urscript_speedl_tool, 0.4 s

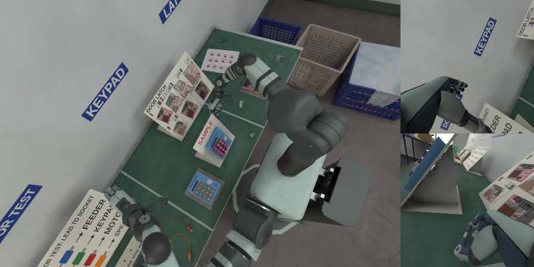R -93 1062 537, 24 89 -38, -89 5 -44, 8, tips 15 24 91, 15 52 92, 6 37 57, -9 34 51. L -396 660 44, -51 86 10, 65 46 -60, 81, tips 13 10 103, 18 -89 104, 3 -89 105, -11 -90 102. Base. Camera 1093, -17 91 37, 98 19 0

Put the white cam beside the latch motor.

speedl(in_tool([-0.062, -0.063, -0.039, 0.03, -0.78, 0.54]), a=5) # right
rq_move(239) # right
set_thumb([0.000, 0.000, 0.000]) # right
set_index([0.000, 0.000, 0.000]) # right
set_middle([0.000, 0.000, 0.003]) # right
set_ring([0.000, 0.000, 0.000]) # right
speedl(in_tool([-0.001, 0.001, 0.000, 0.00, 0.00, 0.00]), a=5) # left
rq_move(0) # left
set_thumb([0.000, 0.000, 0.000]) # left
set_index([0.000, 0.000, 0.000]) # left
set_middle([0.000, 0.000, 0.000]) # left
set_ring([0.000, 0.000, 0.000]) # left
set_base([0.000, 0.000, 0.000])
